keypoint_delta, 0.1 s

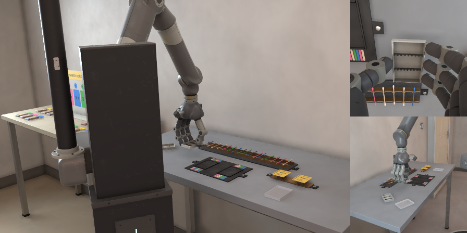R 46 506 1581, -1 100 2, -70 -2 72, 51, tips 0 -39 176, 30 35 178, 0 35 178, -30 35 178. Base. Camera 580, -1 24 97, 100 5 0

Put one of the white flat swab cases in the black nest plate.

R521500451491499508511501486t500502500i500499500m500498499r500499501 B500500500
